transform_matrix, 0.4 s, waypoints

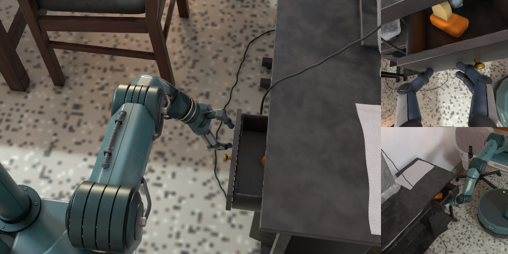R 287 520 49, 71 4 -70, -12 -98 -17, 39, tips 0 -27 122, 10 27 123, -10 27 123. Camera 314 -127 1138, -10 51 -85, 99 14 -3
matrix: 0.693 -0.122 0.710 0.287 -0.208 -0.977 0.036 0.520 0.690 -0.173 -0.703 0.049; gripper: 0.039; thumb: 0.000 -0.027 0.122; index: 0.010 0.027 0.123; middle: -0.010 0.027 0.123

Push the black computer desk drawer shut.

matrix: 0.643 -0.116 0.757 0.365 -0.206 -0.978 0.025 0.520 0.738 -0.173 -0.652 0.048; gripper: 0.040; thumb: 0.000 -0.028 0.123; index: 0.010 0.026 0.123; middle: -0.010 0.027 0.124
